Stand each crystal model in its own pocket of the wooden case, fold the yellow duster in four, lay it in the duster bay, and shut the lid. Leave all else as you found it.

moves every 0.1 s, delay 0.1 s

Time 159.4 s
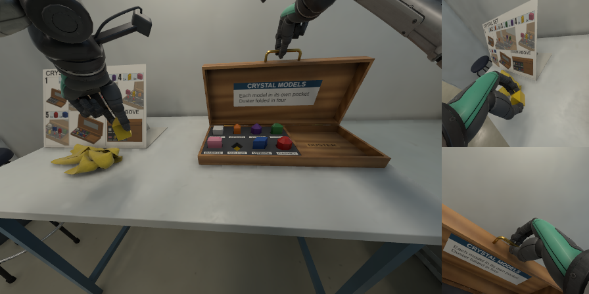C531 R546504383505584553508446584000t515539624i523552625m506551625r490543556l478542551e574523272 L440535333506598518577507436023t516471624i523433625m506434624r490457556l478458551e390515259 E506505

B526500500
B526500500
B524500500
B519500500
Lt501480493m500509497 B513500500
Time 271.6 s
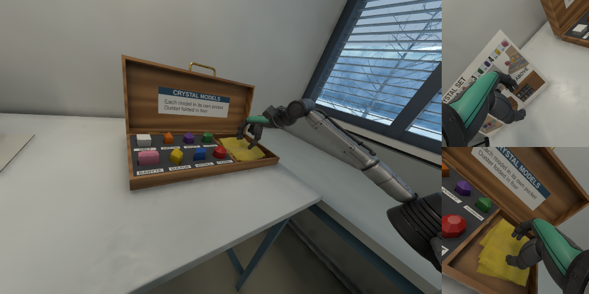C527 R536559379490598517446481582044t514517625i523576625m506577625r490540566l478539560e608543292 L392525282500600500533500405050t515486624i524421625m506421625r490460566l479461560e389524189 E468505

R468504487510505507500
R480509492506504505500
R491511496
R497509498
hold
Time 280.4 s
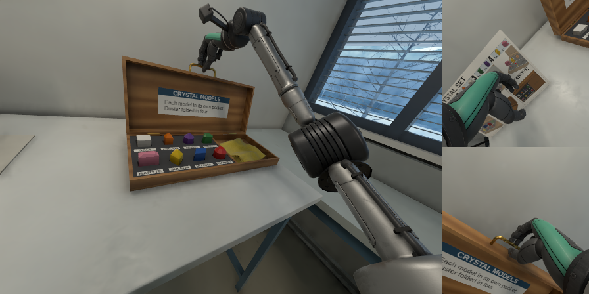C527 R486507404475586544458449575009t515534624i524558626m506559626r490540566l478539559e553524311 L392526282500600500533500405050t515486624i524421625m506421625r490460566l479461560e389524189 E468505

Rt500503500i499499499m500499499
Rt500504500i499500499m500500499
R501500499t500504500
Rt500501500i500498500m500498500
Rt500503498i499494498m500495498r500500499l501500499
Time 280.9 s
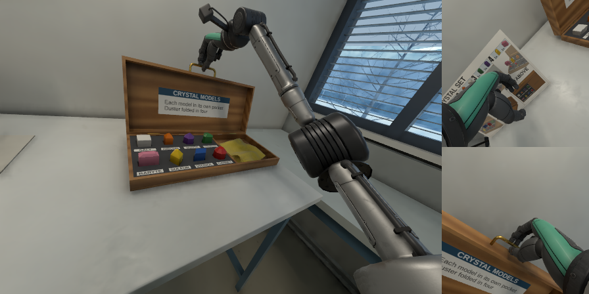C527 R486507404475586544458450575006t515538624i524558626m506558626r490540566l478539559e553524311 L392526282500600500533500405050t515486624i524421625m506421625r490460566l479461560e389524189 E468505

Rt501507497i499492498m499493497r500500497l501500497
Rt501509497
Ri499494498r500500497l501500497
Rm500495498r500500497l501500498
Rt501509497l501501498
Rr500500497l500500498
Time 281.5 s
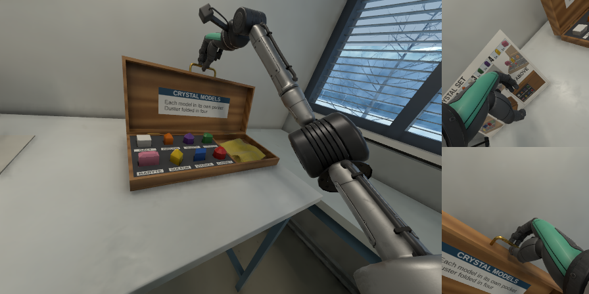C527 R486507404475586544458450575004t515538624i524556625m506557625r490540561l479539555e553524311 L392526282500600500533500405050t515486624i524421625m506421625r490460566l479461560e389524189 E468505

B499500500
Rr500501497l500500498 B490500500
B475500500
R503497496500500500500 B461500500
Rt500504499i499496499r499501499l500501499 B455500500
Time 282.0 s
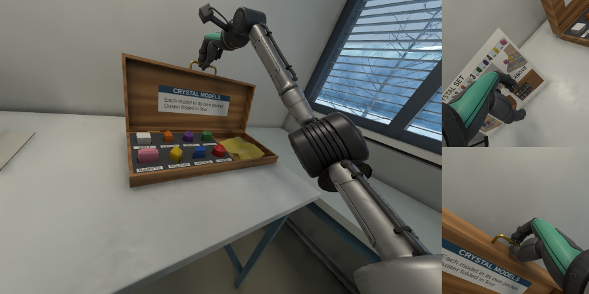C527 R486508404476587543458450576000t516543622i524555625m506554624r490541558l479540553e554524309 L392527282500600499533499405050t515486624i524421625m506421625r490460566l479461560e390524187 E468505

B458500500
Rt501506498r500501499l500501499 B469500500
Rt501509496r500501499l500501499 B486500500
Rt501510496
Ri500498499m500498499r500501499
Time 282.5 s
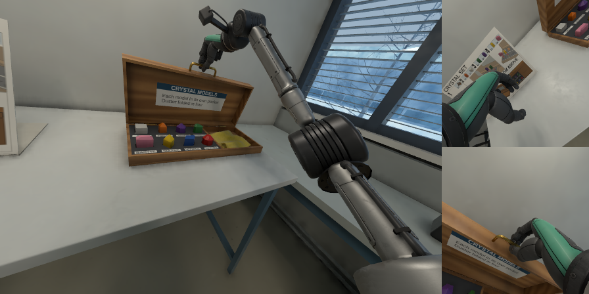C527 R486507404475586544458450575000t516540623i523553625m506553624r490542556l478541551e553525311 L392526282500600501533501405050t515486624i524421625m506421625r490460566l479461560e389524189 E468505

hold
Rt501507497
Rt500507498i499496499
R500497498
Ri499497499
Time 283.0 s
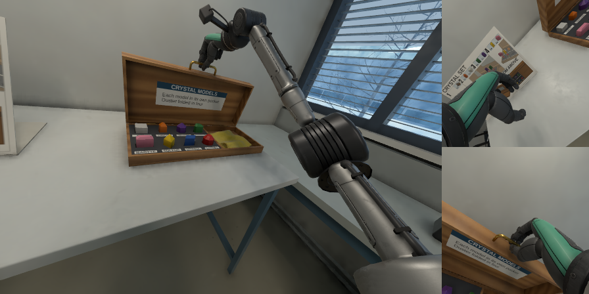C527 R486507404475587544458450575000t515542623i523554625m506553624r490543556l478542551e553524310 L392526282500600500533500405050t515486624i524421625m506421625r490460566l479461560e389524189 E468505

Rt501508497i499497499m500498499
hold
R501498498
R503499493501500500500
R507499486502500501500
R513501476503500502500
R518504466503500502500
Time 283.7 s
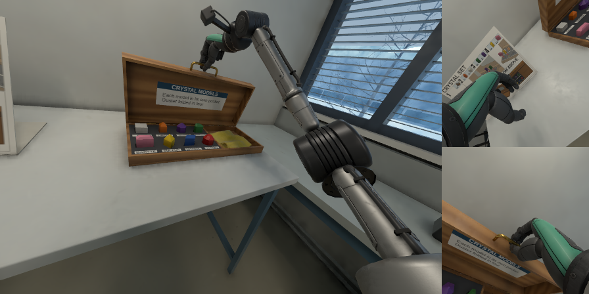C527 R489508399474585546459447574000t515543623i523554625m506553624r490543556l478542551e562529311 L392526282500600500533500405050t515486624i524421625m506421625r490460566l479461560e389524188 E468505

R521510459503500502500
R523515456503499502500
R523521456502499501500e550518486
R521526458501499501500e548514482
R520531461501499501500e546513478
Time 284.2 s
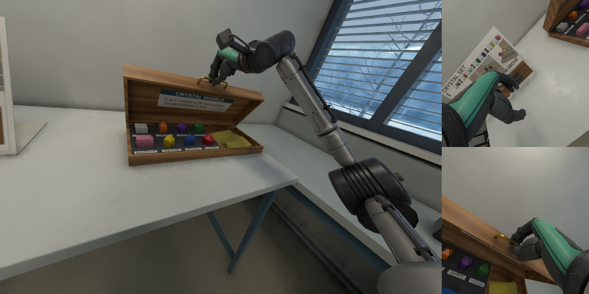C527 R500517380472581551461442571000t515542623i523554625m506554624r490543556l478542551e583539308 L392526282500600500533500405050t515486624i524421625m506421625r490460566l479461560e389524188 E468505

R518536463501499500500e543511475
R516538467501499500500e539507473
R514540472501499501500e536504471
R511539477501500501500e530501473
R509536481501500501500
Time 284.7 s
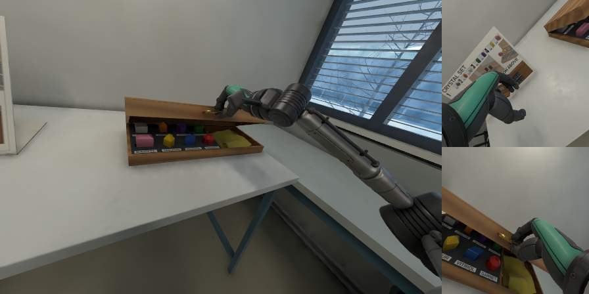C527 R509540363470578554462438569000t515543623i523554625m506553624r490543556l478542551e609544291 L392526282500600500533500405050t515486624i524421625m506421625r490460566l479461560e389524189 E468505

R507533485
R505529489501499500500
R504523492
R503518494
R502515495500500500500
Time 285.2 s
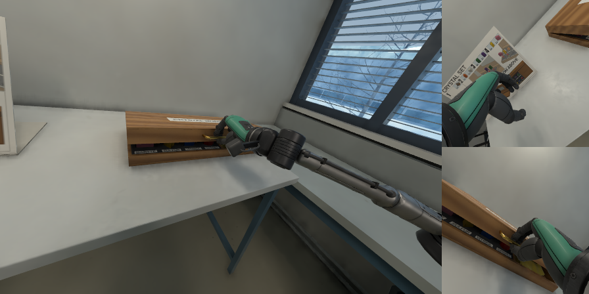C527 R512555358469577555462437567000t515543623i523554625m506554624r490543556l478542551e616543283 L392526282500600500533500405050t515486624i524421625m506421625r490460566l479461560e389524189 E468505

R501511496501500501500
R501509497
R501507498
R501505498
R500504498
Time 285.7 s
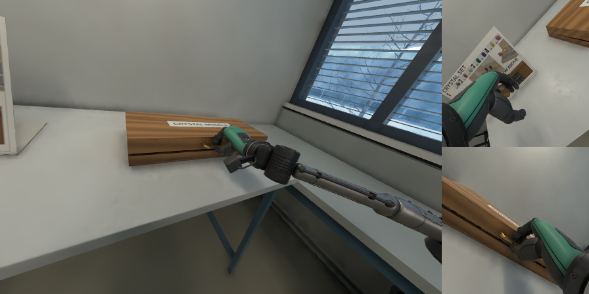C527 R512561357468577556463436567000t515543623i523555625m506554624r490543556l478542551e617543282 L392526282500600500533500405050t515486624i524421625m506421625r490460566l479461560e389524189 E468505

R500502499
R500501499t502507497i500495498m500496499
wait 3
R500499499
hold
hold
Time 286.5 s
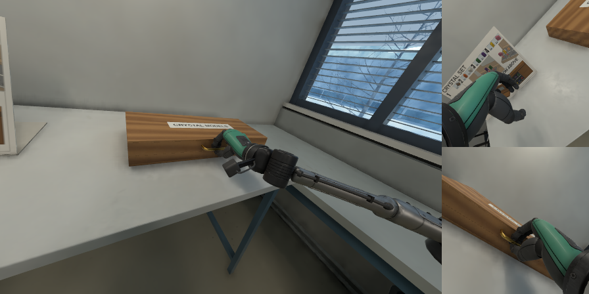C527 R512563356468577556463436567000t516544622i524555625m506553625r490543556l478542551e617543282 L392526282500600500533500405050t515486624i524421625m506421625r490460566l479461560e389524189 E468505

hold
Rt501504499i499496499m499498499
Rt500501500i500499500m500499500
Rt500499500i500501500m500501500
Rt500498500i500501500m501502500
Rt500498500i500502500m500502500
Rt500497500i500502500m500503500
Rt500492501i500507500m500509500r500499502l500499501
Rt500491501r500497503l501497503
Rt499491501m500506500r500498506l501498505
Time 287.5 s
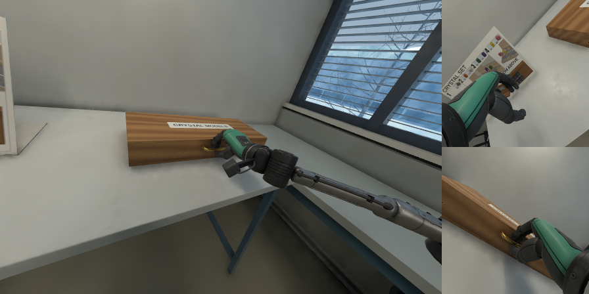C527 R512562356468577556462436567011t516536623i525562626m507562625r490541558l478540552e617543282 L392526282500600500533500405050t515486624i524421625m506421625r490460566l479461560e389524189 E468505

Rt499494501i499502500r500499504l500499503
Rm499503501r500500503l500500502
Rm499504502r500500502l500501503
Rr500500502
Rm500504501r500500502l500500503
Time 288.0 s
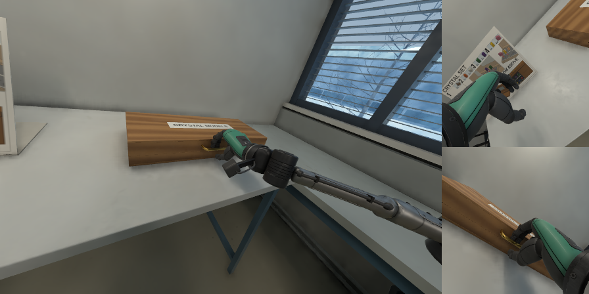C527 R512562356468577556462436567019t515530624i524564626m506563625r490540563l478540558e617543282 L392526282500600500533500405050t515486624i524421625m506421625r490460566l479461560e389524189 E468505

Rm500504501r500500502
Rm500505501r500500502
Rl501500501
R501498501r500500501
R501496500499501499500m501506501
R502493498497501498500
R503488495494500496500
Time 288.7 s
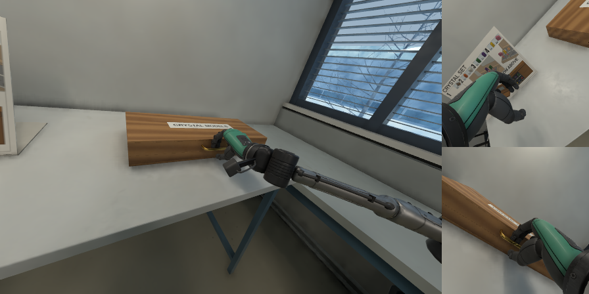C527 R513562356470578555462437568020t515530624i524564626m506565625r490540566l479539560e617543282 L392526282500600500533500405050t515486624i524421625m506421625r490460566l479461560e389524189 E468505

R505480493491500494500m500503501
R505474492488500493500m500498500
R503466494487500492500m500496499
R501459497486500492500
R500457500486500492500
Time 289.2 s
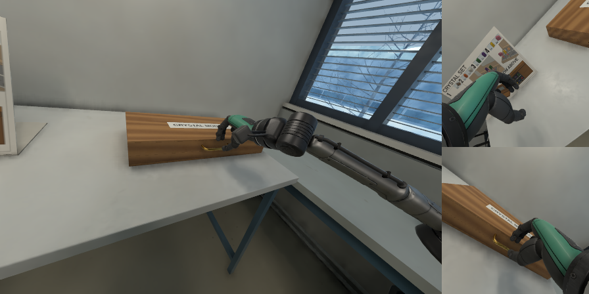C527 R515551353478589541457453577020t515530624i524564626m507566626r490540566l479539560e613543286 L392526282500600500533500405050t515486624i524421625m506421625r490460566l479461560e389524189 E468505

R499461500488500493500
R499471500491500494500
R500481500494500496500
R500491500
hold
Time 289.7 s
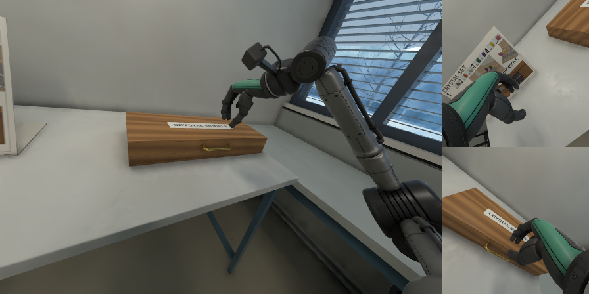C527 R515533352488597521453476585020t515530624i524564626m507565625r490540566l479539560e598542301 L392526282500600500533500405050t515486624i524421625m506421625r490460566l479461560e389524189 E468505

hold
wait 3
R501500500
hold
R501499500
hold
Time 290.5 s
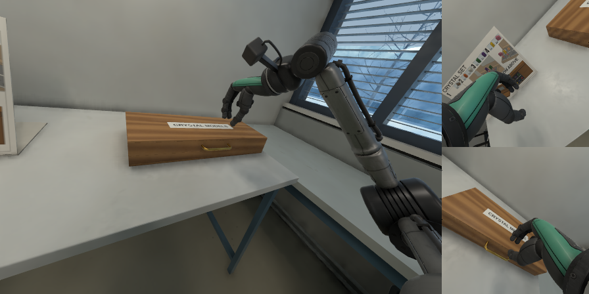C527 R515533352489597522453475585020t515530624i524564626m507565625r490540566l479539560e598542300 L392526282500600500533500405050t515486624i524421625m506421625r490460566l479461560e389524189 E468505

hold
hold
hold
hold
hold
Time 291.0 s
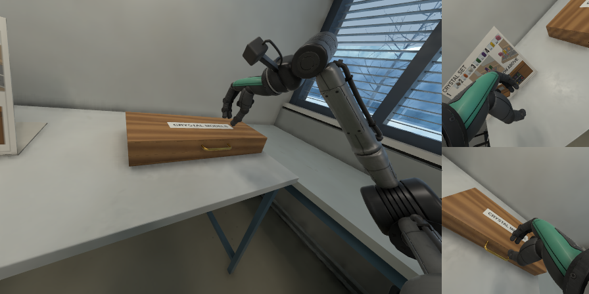C527 R515533352489597522453475585020t515530624i524564626m507565625r490540566l479539560e598542300 L392526282500600500533500405050t515486624i524421625m506421625r490460566l479461560e389524189 E468505

hold
hold
hold
hold
hold
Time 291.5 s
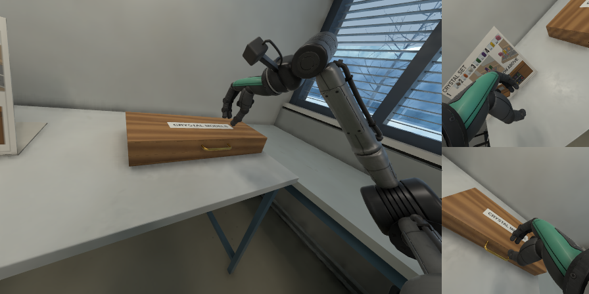C527 R515533352489597522453475585020t515530624i524564626m507565625r490540566l479539560e598542300 L392526282500600500533500405050t515486624i524421625m506421625r490460566l479461560e389524189 E468505

done
